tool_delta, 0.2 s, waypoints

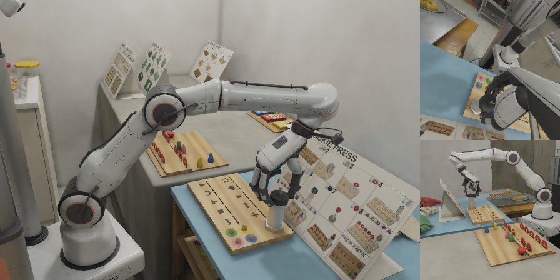R 233 559 806, 18 98 2, -96 18 -20, 48, tips 21 32 176, 34 100 178, 9 101 178, -14 61 79, -31 59 72. Base. Camera 1520, 2 44 90, 100 -6 0

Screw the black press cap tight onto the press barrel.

R498501499499504530485t500513497i499493499m501492497r499500500l501500501 B500500500
